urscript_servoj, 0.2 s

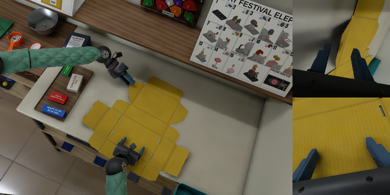R joints 4 35 -35 112 -2 -51 43, 687 -197 18, 76 12 -64, 15 -99 0, 90. L joints 55 23 -73 57 112 -48 15, 939 26 41, 11 -77 -63, 9 -62 78, 40. Torso joints 846. Camera 350 -406 1281, 41 22 -89, 60 -80 8
servoj([0.0669, 0.6102, -0.6168, 1.9495, -0.0271, -0.8896, 0.7476]) # right
rq_move(47) # right
servoj([0.9519, 0.4008, -1.2674, 1.0033, 1.9543, -0.8391, 0.2601]) # left
rq_move(163) # left
set_torso([0.846])

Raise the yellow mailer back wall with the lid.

servoj([0.0692, 0.6097, -0.6199, 1.9419, -0.0189, -0.8929, 0.7456]) # right
servoj([0.9498, 0.3748, -1.2720, 0.9720, 1.9836, -0.8287, 0.2277]) # left
rq_move(228) # left
